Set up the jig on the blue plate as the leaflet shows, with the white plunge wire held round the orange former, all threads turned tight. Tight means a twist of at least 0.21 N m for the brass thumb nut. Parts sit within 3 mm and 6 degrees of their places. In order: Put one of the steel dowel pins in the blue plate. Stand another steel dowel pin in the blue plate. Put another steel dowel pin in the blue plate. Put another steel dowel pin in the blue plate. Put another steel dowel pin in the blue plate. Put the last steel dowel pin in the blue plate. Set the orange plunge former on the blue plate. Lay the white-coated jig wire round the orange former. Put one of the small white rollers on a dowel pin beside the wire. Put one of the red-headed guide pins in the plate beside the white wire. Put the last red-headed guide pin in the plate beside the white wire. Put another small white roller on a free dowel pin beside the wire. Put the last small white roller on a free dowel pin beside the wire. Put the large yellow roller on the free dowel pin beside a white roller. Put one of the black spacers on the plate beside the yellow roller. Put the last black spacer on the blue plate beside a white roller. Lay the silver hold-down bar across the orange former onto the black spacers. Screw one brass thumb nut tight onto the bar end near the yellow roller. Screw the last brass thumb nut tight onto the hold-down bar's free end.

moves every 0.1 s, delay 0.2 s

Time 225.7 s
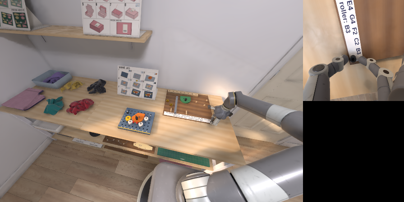C546 R628680366495600505546498589022t500477676i530624657m500522678r470625657e627571272

Rt500506500m500494500
Rt500506500m500494500
Rt500501499m500498499
Rt500502498i500496503m500495497r500496504
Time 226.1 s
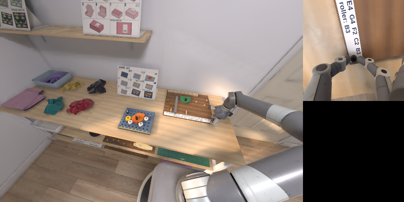C546 R628679366495600505546498589014t500482677i530624657m500519679r470625657e627571272

Ri500493506r500493506
Rt500504499i500492506m500494498r500493506
Ri500493506
R497494500i500493505r500495503
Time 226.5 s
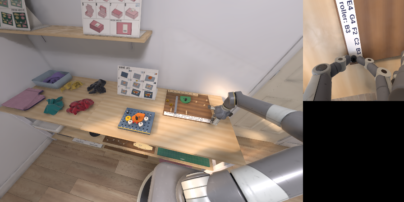C546 R628680366494600505546498589014t500481676i530618662m500518678r470619662e627571272

R491482501500499500500
R479477502500497500500r500496503e492486498
R464482503500495500500i500499501r500496503e491487502
R455489504500494500500e490488506
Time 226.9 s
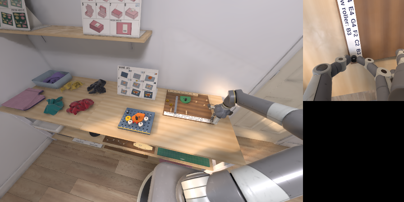C546 R624674367494600505544498590013t500482676i530611667m500518678r470614665e625567272

R450492504500494500500e490490509
R448493504500494500500e491492512
R448495504499494500500e491493514
R449495504500493500500e490494515
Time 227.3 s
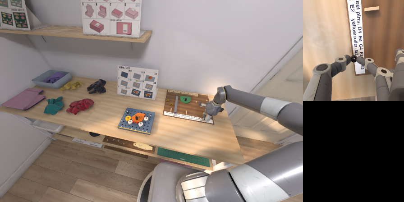C546 R602670368495600505535498593013t500482676i530611668m500518678r470611668e621563275

R449495504500493501500
R449494504500494501500
R449495505500494501500e488496519
R449494505500493501500e488498521
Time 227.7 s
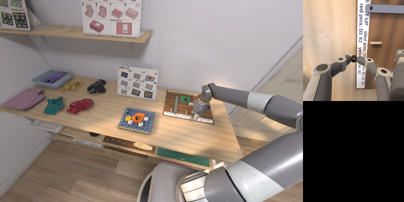C546 R577667370494600504525498597013t500482676i530611668m500518678r470611668e615559282

R449494504500493500500e487498522
R449495504500494500500e485498523
R449495504500494501500e483499524
R449494504500494501500e482500524
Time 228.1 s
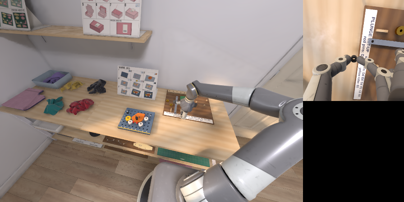C546 R557665372494600503516498599013t500482676i530611668m500518678r470611668e609558292

R448494504500494501500e480501525
R449495504500493500500e479501525
R449495504500493500500e477502526
R449495504500494501500e476503525
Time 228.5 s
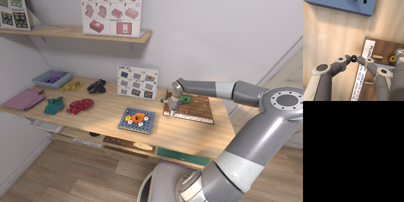C546 R534662374494600502506498600013t500482676i530611668m500518678r470611668e600558304

R449495505500494501500e474503525
R451496504501493501500e473504524
R453499504501494500500e473506523
R462506503500495500500
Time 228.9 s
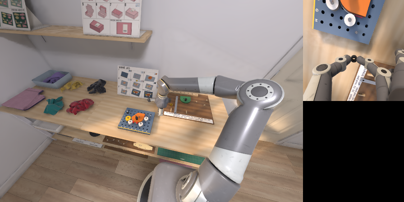C546 R511661375493600501496499600013t500482676i530611668m500518678r470611668e588559315

R474516502500497501500
R487516501
R496508500
hold
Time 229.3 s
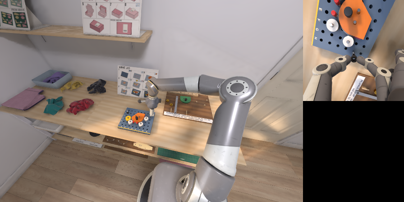C546 R499666377493600501491499600013t500482676i530611668m500518678r470611668e580563323

hold
R501499500500499500500
hold
R500500500
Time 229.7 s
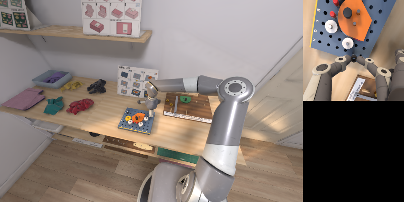C546 R499666376493600501491498600013t500482676i530611668m500518678r470611668e580563323

R500501500499500500500
R500501500497500500500
R500502500496500500500
R500503500
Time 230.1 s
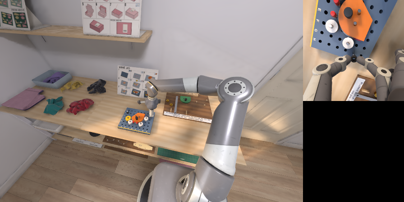C546 R499666377493600498491501600013t500482676i530611668m500518678r470611668e580564324

R500505500
R500507500
R500509500
R500509500
